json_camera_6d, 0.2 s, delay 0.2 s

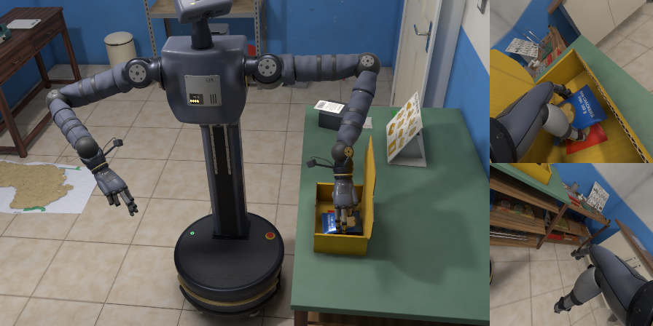R -406 138 1633, 12 83 55, 70 32 -64, 96, tips 15 -12 123, 23 106 124, 6 106 126, -10 40 66, -22 39 60. L 314 185 1608, 12 81 58, 9 -59 80, 80, tips 15 -1 126, 23 -93 126, 5 -99 126, -10 -43 57, -22 -42 51. Base. Camera 1987, -6 -80 -60
{"right": {"position": [-0.406, 0.138, 1.633], "rotation": [0.702, -0.463, 0.541, 0.702, 0.321, -0.636], "gripper": 0.096, "thumb": [0.015, -0.012, 0.123], "index": [0.023, 0.106, 0.124], "middle": [0.006, 0.106, 0.126], "ring": [-0.010, 0.040, 0.066], "little": [-0.022, 0.039, 0.060]}, "left": {"position": [0.314, 0.185, 1.608], "rotation": [-0.989, 0.039, 0.143, 0.093, -0.587, 0.804], "gripper": 0.080, "thumb": [0.015, -0.001, 0.126], "index": [0.023, -0.093, 0.126], "middle": [0.005, -0.099, 0.126], "ring": [-0.010, -0.043, 0.057], "little": [-0.022, -0.042, 0.051]}, "base": [0.000, 0.000, 0.000]}

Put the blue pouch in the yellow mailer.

{"right": {"position": [-0.406, 0.139, 1.633], "rotation": [0.702, -0.464, 0.541, 0.702, 0.322, -0.635], "gripper": 0.095, "thumb": [0.015, -0.012, 0.123], "index": [0.023, 0.106, 0.124], "middle": [0.006, 0.106, 0.126], "ring": [-0.010, 0.040, 0.066], "little": [-0.021, 0.039, 0.060]}, "left": {"position": [0.315, 0.187, 1.611], "rotation": [-0.989, 0.041, 0.144, 0.092, -0.589, 0.803], "gripper": 0.096, "thumb": [0.015, 0.012, 0.123], "index": [0.024, -0.105, 0.124], "middle": [0.007, -0.105, 0.125], "ring": [-0.010, -0.041, 0.065], "little": [-0.022, -0.040, 0.057]}, "base": [0.000, 0.000, 0.000]}
